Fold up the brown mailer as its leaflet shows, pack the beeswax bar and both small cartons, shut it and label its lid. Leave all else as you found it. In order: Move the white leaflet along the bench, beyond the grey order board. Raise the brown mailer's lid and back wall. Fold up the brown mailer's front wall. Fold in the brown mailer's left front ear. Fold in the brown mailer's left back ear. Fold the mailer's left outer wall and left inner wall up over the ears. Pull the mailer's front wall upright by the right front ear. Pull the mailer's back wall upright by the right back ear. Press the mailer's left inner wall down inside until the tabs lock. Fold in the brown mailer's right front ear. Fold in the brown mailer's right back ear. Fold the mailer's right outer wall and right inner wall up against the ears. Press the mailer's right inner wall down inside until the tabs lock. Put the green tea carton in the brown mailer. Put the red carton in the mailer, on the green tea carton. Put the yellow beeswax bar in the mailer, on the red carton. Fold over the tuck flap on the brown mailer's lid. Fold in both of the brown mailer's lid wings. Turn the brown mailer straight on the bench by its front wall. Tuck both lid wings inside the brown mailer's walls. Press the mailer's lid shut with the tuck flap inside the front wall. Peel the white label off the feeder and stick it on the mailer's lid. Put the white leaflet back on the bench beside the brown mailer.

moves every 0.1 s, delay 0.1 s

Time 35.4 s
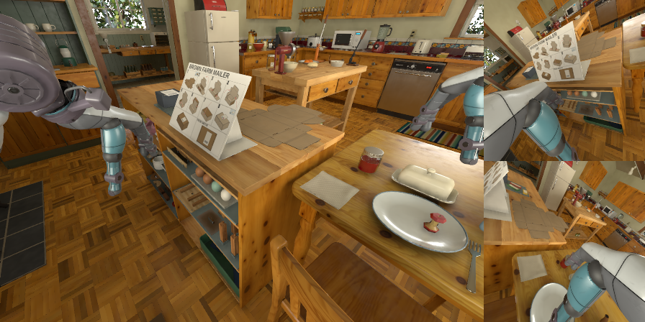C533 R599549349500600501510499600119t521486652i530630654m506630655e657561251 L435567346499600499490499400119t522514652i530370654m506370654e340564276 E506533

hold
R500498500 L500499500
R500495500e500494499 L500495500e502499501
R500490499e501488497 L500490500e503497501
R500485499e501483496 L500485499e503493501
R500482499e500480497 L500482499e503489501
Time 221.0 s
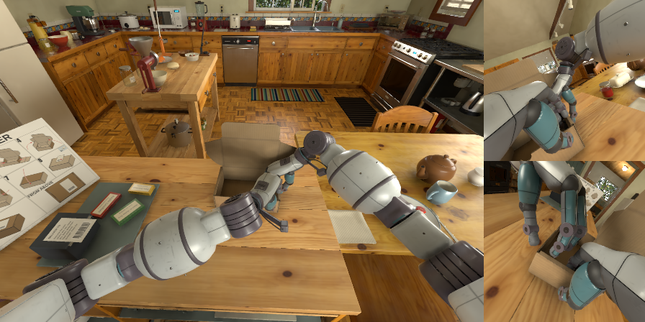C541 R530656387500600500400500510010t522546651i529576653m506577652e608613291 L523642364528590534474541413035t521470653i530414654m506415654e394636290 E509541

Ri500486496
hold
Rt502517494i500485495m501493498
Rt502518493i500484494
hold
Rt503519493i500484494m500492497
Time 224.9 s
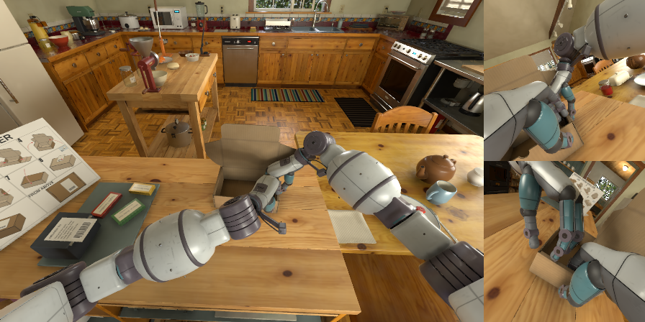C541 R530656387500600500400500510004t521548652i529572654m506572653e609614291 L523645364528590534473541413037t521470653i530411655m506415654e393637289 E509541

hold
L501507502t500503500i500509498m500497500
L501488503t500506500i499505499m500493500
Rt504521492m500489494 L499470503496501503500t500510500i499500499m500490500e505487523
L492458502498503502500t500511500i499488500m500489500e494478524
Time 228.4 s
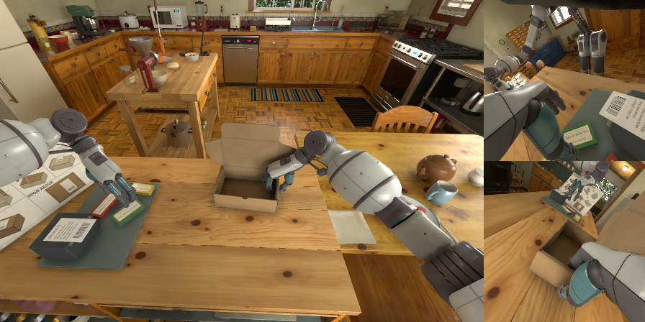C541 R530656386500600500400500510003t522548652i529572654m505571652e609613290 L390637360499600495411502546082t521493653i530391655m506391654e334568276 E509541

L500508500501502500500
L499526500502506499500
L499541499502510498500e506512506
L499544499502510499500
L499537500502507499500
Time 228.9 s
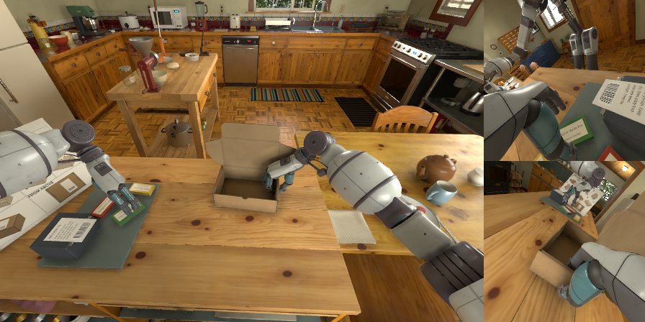C541 R530656386500600500400500510003t522548652i529572654m505571652e609614290 L390649360501600497416502555082t521493653i530391655m506391654e336572277 E509541

L499530499501504500500
L500520500
L500509500
L500507499
hold
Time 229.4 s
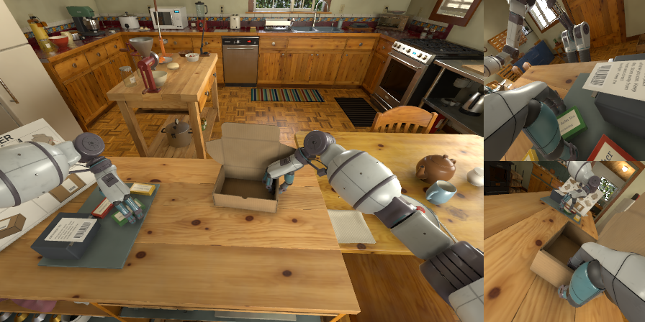C541 R530656387499600500400500510003t522548652i529572654m505571652e608613291 L389659360500600499419500559082t521494653i530391655m506392654e338576280 E509541

Lt500499500
L499505500t500497500i500503500m500503500
L499503500t500494500i500505500m500505500
L499502500
Li500505500m500505500
Li500505500m500505500
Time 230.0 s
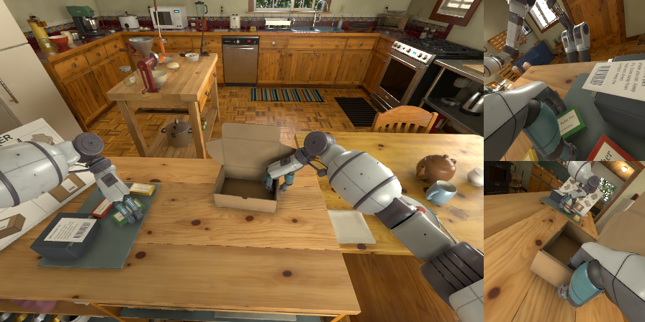C541 R530656386499600500401499510003t522548652i529572654m505571652e609614290 L389658360500600499419501559078t521493653i530395655m506395654e338576279 E509541

Rt501520493 Lt501494500i500505500m500505500
Li500505500m500505500
L501502500500500499500i500505500m500505500
Lt501494500i500505500m500505500
Lt500494500i500505500m500505500
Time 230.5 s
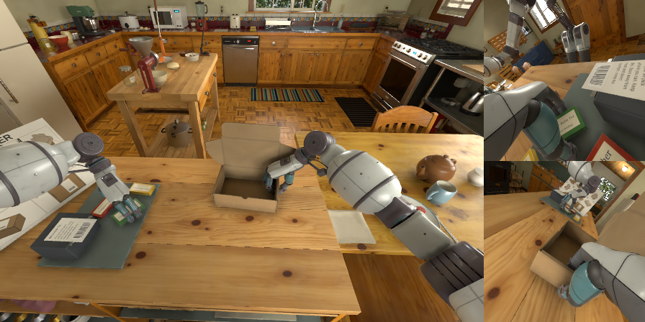C541 R530656386499600500400500510003t522548652i529572654m505571652e609614290 L389658360500600499419501559070t521491653i530399655m506402654e338576279 E509541

Lt500493500i500505500m500505500
Li500505500m500505500
Lt500493500i500505500m500505500
Lt500493500i500505500m500505500
L500495499i500505500m500505500
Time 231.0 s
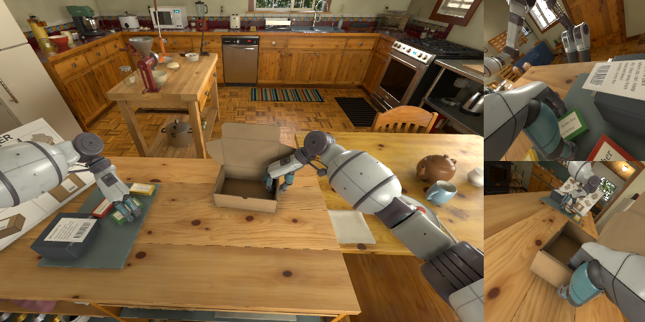C541 R530656386500600500400500510003t522548652i529572654m505571652e609613291 L390658360501600499419501559061t521488653i530403655m506410654e338576279 E509541

L500479499t500498500i500506500m500499500
L500461500i500506500
L500451500i500506500
L502451499t500496500i500501499m500501499
L504454500499498500500t501489500i500504499m500503499
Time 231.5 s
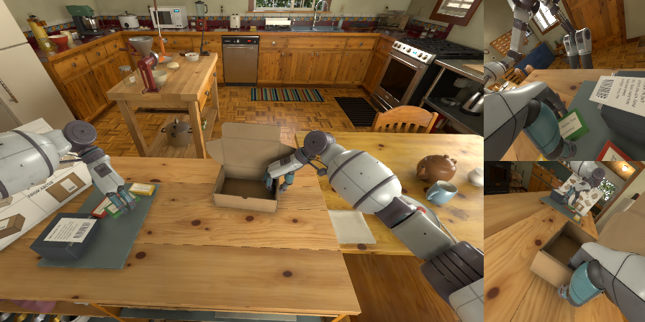C541 R530656386500600500400500510003t522548652i529572654m505571652e609613290 L390645360501600500419501559056t521487653i530410655m506410655e336572277 E509541

L511462502499495500500t501482499i499507498m500505499e497488500
L525476506499490499500t501482498i499511498m500505499e500494503
L536490508499486499500i499512498
L544497509500483499500t502484498i500515497m500504499
L547500510500481499500i500516497m500503500
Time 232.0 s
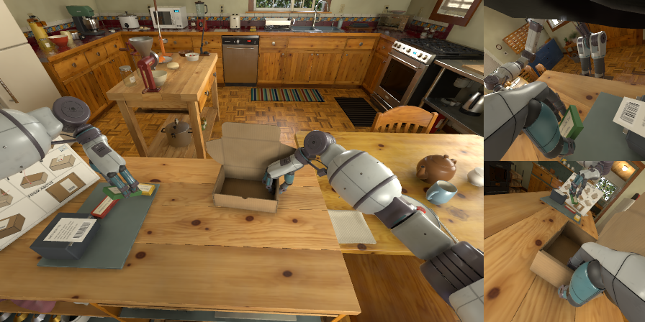C541 R530656386500600500400500510003t522548652i529572654m505571652e609613290 L397628361501600499414501550049t520481653i530409655m506415653e335567278 E509541

L548501510500480499500
L548501511501480499500
L548501511501481499500e506506509
L548501510501481499500
L548501510501480499500
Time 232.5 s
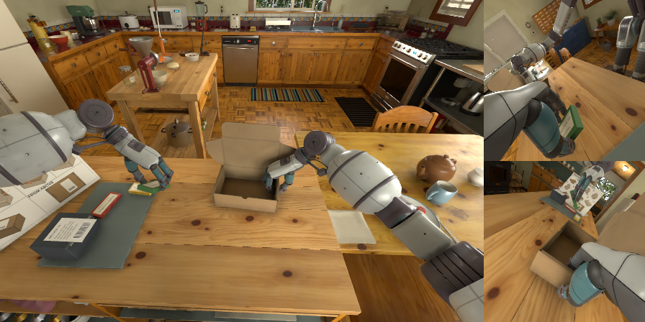C541 R530656386500600500400500510003t522548652i529572654m505571652e609613290 L424628367501600499401501515047t520481653i530409655m506418653e338572283 E509541

L549501510501480499500
L548501510501481499500
L549501510501481498500
L548501510501480499500
L548501510501480499500e518510521
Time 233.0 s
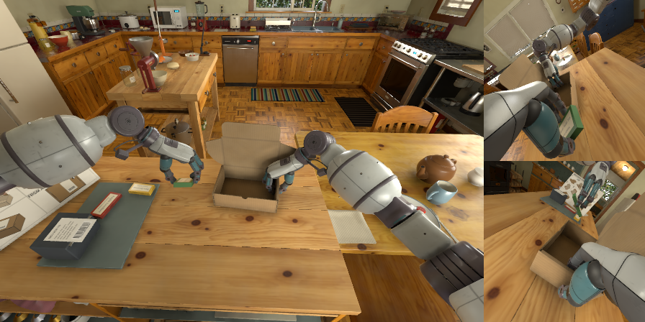C541 R530656386500600500400500510003t522548652i529572654m505571652e609613290 L449629373501600500402501480047t520481653i530409655m506418653e345577291 E509541

L548501511501481499500t504484498e520511523
L549501511501481499500
L549502510501481499500
L549501510501481500500
L548501510501480500500
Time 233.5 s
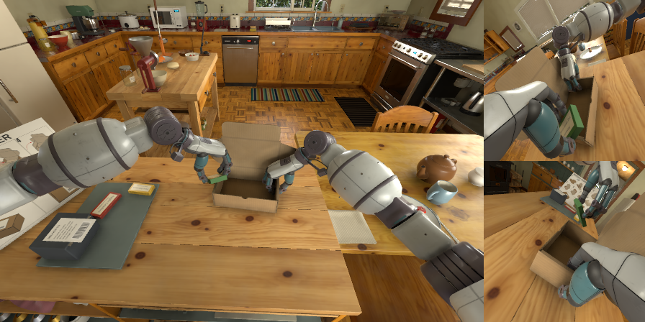C541 R530655386500600500400500510003t522548652i529572654m505571652e609613290 L474629378501600500415501447047t521481653i530409655m506418653e357584303 E509541

L547502510502481500500
L544506509502483500500
L536514508501486500500
L523526505501490500500
L511536503501495500500e512517498
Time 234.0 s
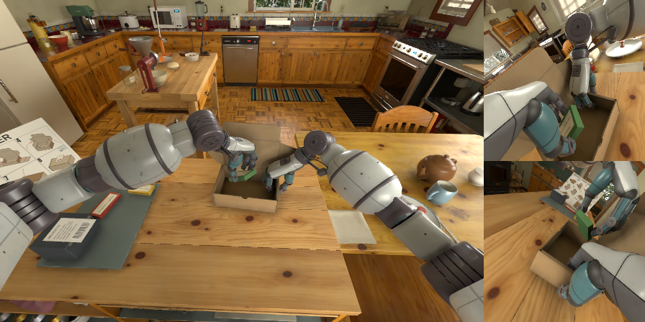C541 R530655386500600500400500510003t522548652i529572654m505571652e609613290 L497631384501600501436502423047t522481653i530409655m506418653e376594315 E509541

L503543501501498500500e505516493
L500545500e502517490
L499546499e502518489
L500540500
L500530501
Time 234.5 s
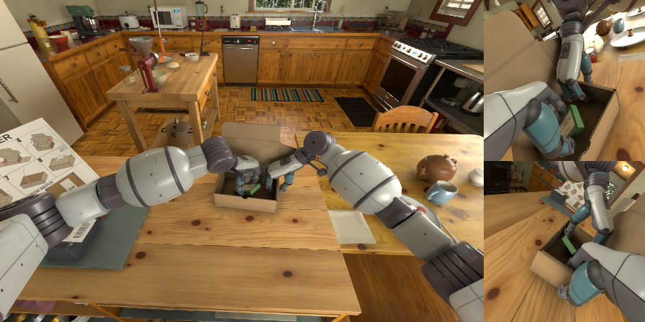C541 R530656386500600500400500510003t522548652i529572654m505571652e609613290 L500652384501600502440502420047t522481653i531409655m506419653e380603313 E509541

L500519500t499489498i500507499m500505499
L498518499m500504500
hold
hold
hold
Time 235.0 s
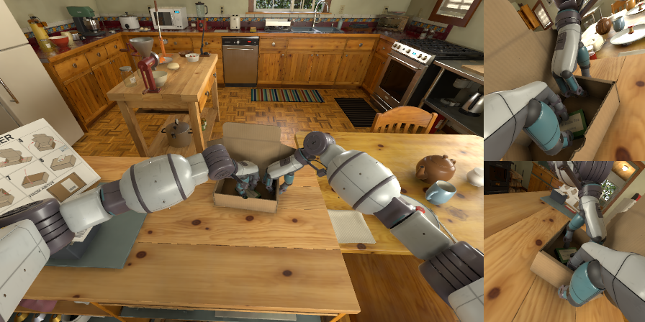C541 R530656387500600500400500510003t521547652i529571654m505571651e609614291 L500657386502600503440503420023t523467651i530424652m506423652e380606312 E509541

L499497500t500494500i500501501m500499501
L499476500t499504501i500490502m500490502
L500455501t499519502i500478503m500481502e497481511
L500444500t499526502i500472502m500476501e497475513
L497448498500501501500i500479501m500481501e497476511
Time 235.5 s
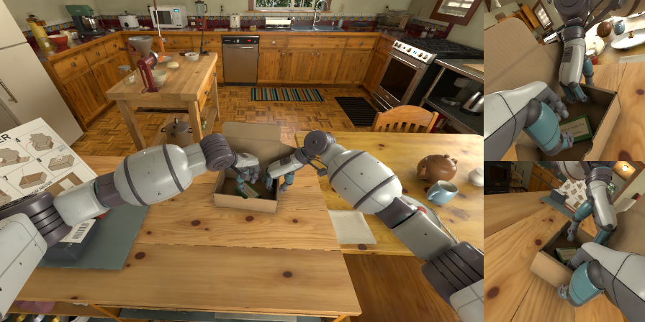C541 R530655386500600499400500510003t521547652i529571654m505571651e609613290 L500644384501600502440503420044t522475653i530411655m506410654e379602313 E509541

L492454498499502500500m500489500e493478507
L478468497499505500500
Rt500520492 L463483496499509500500
L450492495500511500500
L444497494500512500500
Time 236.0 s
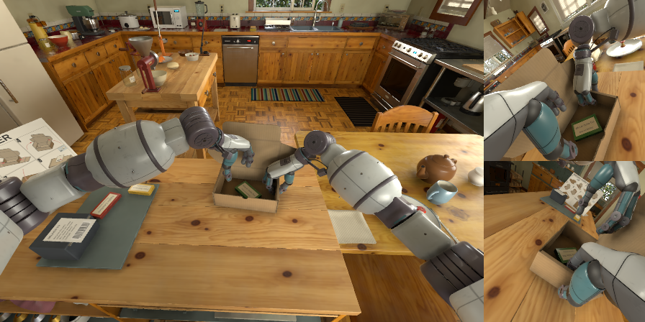C541 R530656386500600499400500510003t521547652i529571654m505570651e609613290 L489627383501600502433502426074t522489653i530395655m506395654e371591313 E509541

L441500494499513500500
L441501494499514500500e459475466
L442501495499513500500e462474466
L441501495499513500500
L441501494499513500500
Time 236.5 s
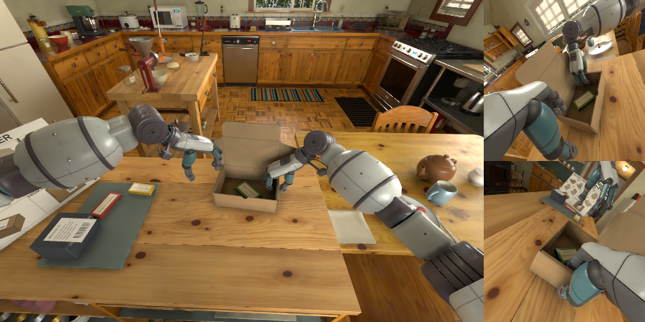C541 R530656386500600500400500510003t521547652i529571654m505570651e609613290 L459626380501600502417502444074t522489653i530395655m506395654e349579296 E509541

L441501494499513500500
L441501494499513500500
L441501494499514500500
L441501494500514500500
L441501494499513501500
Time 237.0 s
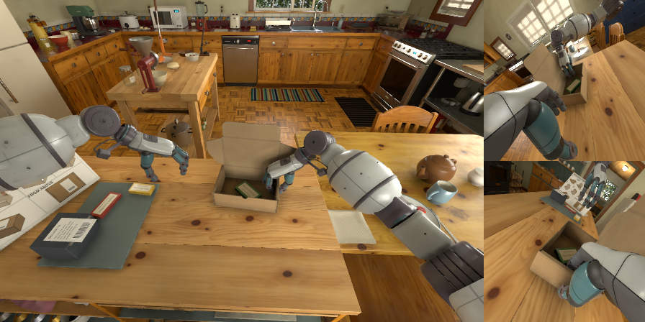C541 R530656386500600500400500510003t521547652i529571654m505570651e609613290 L429626376502600502406502466074t522489653i530395655m506395654e337570280 E509541

L441501494499513501500
L441501495499513501500e491485485
L441502494499513501500
L441501494499513501500
L441501494499513501500
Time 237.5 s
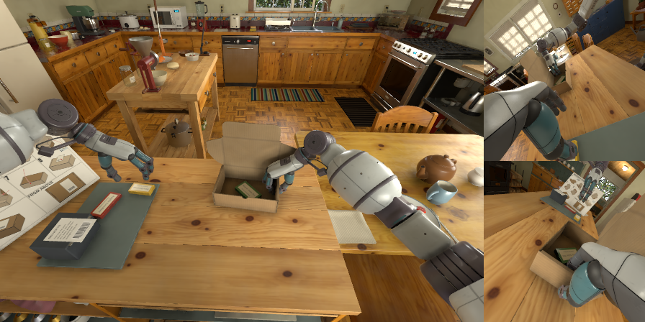C541 R530656386500600500400500510003t521547652i529571654m505570651e609613290 L398626372502600501401502489074t522489653i530395655m506395654e331562271 E509541

L442502494499513501500
L443504494499514501500
L447507495499514501500
L462522497499513501500
L478535498499512501500
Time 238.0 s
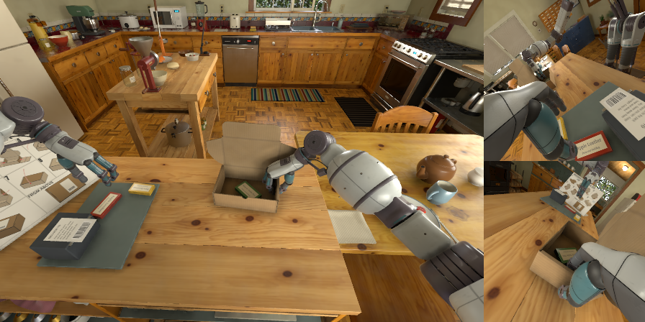C541 R530656386500600500400500510003t521547652i529571654m505570651e609613290 L372627369503600501401502511074t522489653i530395655m506395654e330560268 E509541

L491529499499508501500
hold
hold
L501500499500500501500
L500504499
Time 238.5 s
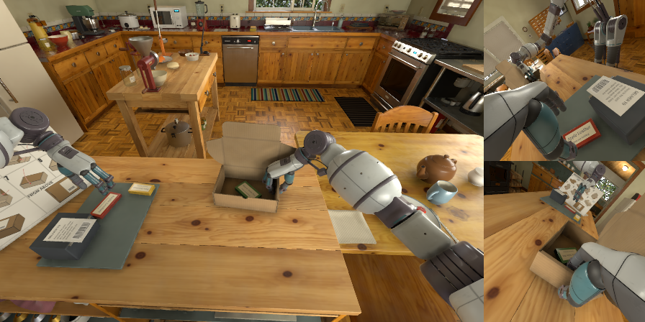C541 R530656386500600500400500510003t521547652i529571654m505570651e609613290 L366637369502600500403502522074t522489653i530395655m506395654e332565271 E509541

L498520499e501502500
L497537497500499500500e501505500
L497544496
L497541497500499500500
L498531499
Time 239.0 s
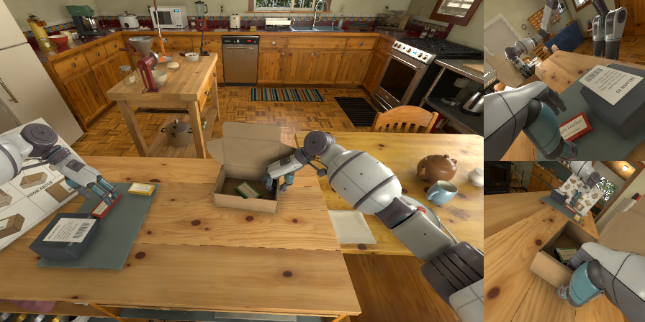C541 R530656386500600499400500510003t521547652i529571654m505570651e609613290 L365651367502600499402502522074t522489653i530395655m506395654e333567272 E509541

L500523499
L501513499
L500507499
hold
L499506500500500499500
